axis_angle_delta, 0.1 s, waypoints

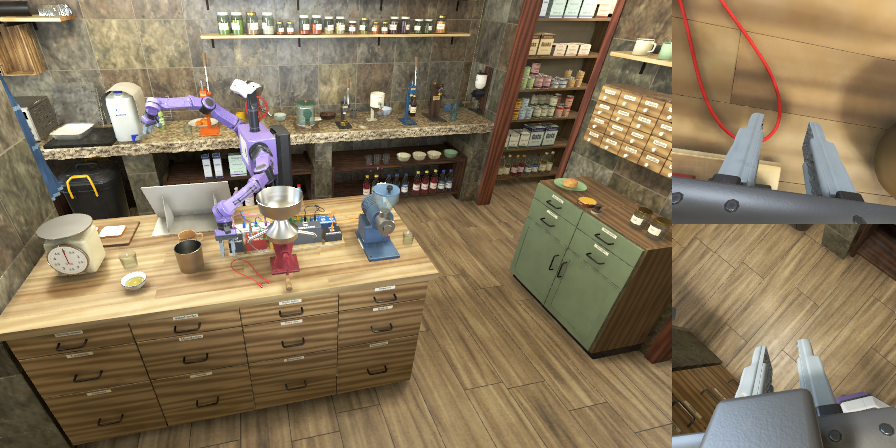R 665 -229 353, 34 -42 -84, -77 -64 1, 27. L 393 820 58, 6 34 -94, 98 -19 0, 38. Base. Camera 512 2333 1128, -34 -78 -53, -92 39 1

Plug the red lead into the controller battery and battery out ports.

right position: 0.0 -0.1 0.0
left position: 0.0 0.0 -0.3
base: 0.0 0.0 0.0
